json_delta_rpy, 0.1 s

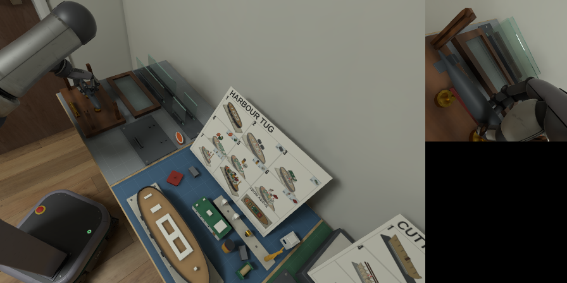R 435 -79 893, -9 -13 -99, 84 -54 0, 20, tips 13 21 105, 21 54 106, 6 54 105, -8 32 50. Base. Camera -81 -680 1565, 60 9 -80, 34 -93 15

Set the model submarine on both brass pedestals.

{"arm": {"position": {"x": -0.2, "y": 0.1, "z": -1.2}, "rotation": {"roll": 0.9, "pitch": 1.0, "yaw": 0.0}, "grip": 0.07}}
